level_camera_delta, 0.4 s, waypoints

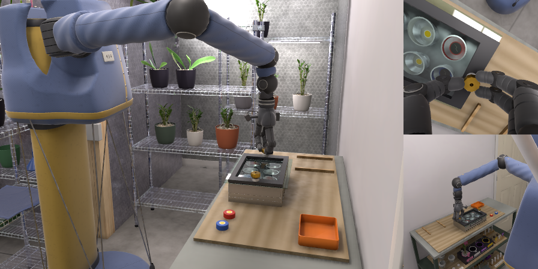R 238 444 1394, 0 100 -1, -13 1 99, 17, tips 0 -22 158, 15 17 159, -15 18 158. Base. Camera 551, 0 26 97, 100 1 0

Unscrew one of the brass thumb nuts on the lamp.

R500500502500409501485t500509497i500495498m500496499 B500500500
